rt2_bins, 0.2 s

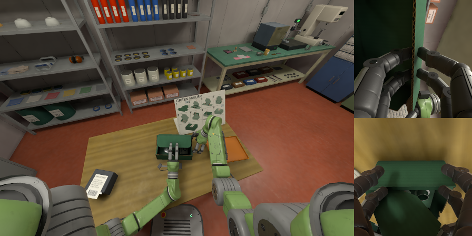R 500 -114 89, 0 28 -96, -100 -1 -1, 82, tips 18 -49 147, 18 49 147, -18 49 147, -18 -49 147. L 455 28 165, 95 -1 32, -32 0 95, 0, tips 19 12 145, 18 -3 144, -18 -2 145, -18 12 146. Base. Camera 104 2 823, 66 1 -75, 2 -100 0

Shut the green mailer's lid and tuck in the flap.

0 128 128 128 128 128 128 89 128 128 128 128 128 128 128 128 128 128 128 128 132 128 129 129 125 128 255 128 128 128 128 128 128 128 128 128 128 128 128 128 128 128
